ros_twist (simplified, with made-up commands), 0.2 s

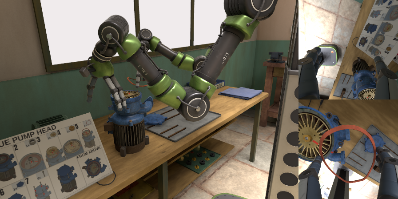R 600 78 330, 10 4 -99, 37 -93 0, 126, tips 0 -75 145, 12 74 146, -12 75 145. L 474 510 370, 0 0 -100, 100 -7 0, 126, tips 0 75 145, 12 -74 147, -12 -74 147. Base. Camera 9 1025 592, 47 -83 -31, -88 -48 -4

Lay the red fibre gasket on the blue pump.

right_twist: {linear: {x: 0.020, y: 0.223, z: 0.002}, angular: {x: -0.15, y: 0.22, z: 0.28}}
right_gripper: {position: 0.126}
right_thumb: {thumb_x: 0.000, thumb_y: 0.000, thumb_z: 0.000}
right_index: {index_x: 0.000, index_y: 0.000, index_z: 0.000}
right_middle: {middle_x: 0.000, middle_y: 0.000, middle_z: 0.000}
left_twist: {linear: {x: 0.001, y: 0.002, z: -0.001}, angular: {x: 0.00, y: 0.00, z: 0.00}}
left_gripper: {position: 0.126}
left_thumb: {thumb_x: 0.000, thumb_y: 0.000, thumb_z: 0.000}
left_index: {index_x: 0.000, index_y: 0.000, index_z: 0.000}
left_middle: {middle_x: 0.000, middle_y: 0.000, middle_z: 0.000}
cmd_vel: {linear: {x: 0.000, y: 0.000}, angular: {z: 0.00}}
